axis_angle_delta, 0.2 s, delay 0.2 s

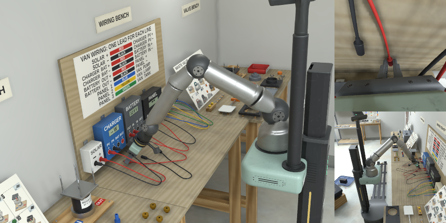R 676 201 17, 57 9 -82, -16 99 0, 14. Base. Camera -273 1567 951, 43 -81 -39, -90 -44 -8

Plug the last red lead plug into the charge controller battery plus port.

position: -2.5 -0.4 5.8; rotation: -0.36 0.14 -0.92 1.0; gripper: 0.0
